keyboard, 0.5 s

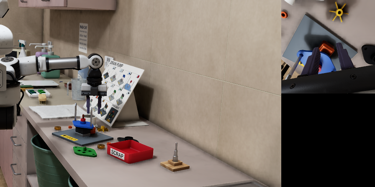R -185 414 1798, 1 100 1, 99 -1 10, 36. Base. Camera 1434, 1 18 98, 100 -6 0

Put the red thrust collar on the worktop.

> a34 r21 s56 e13
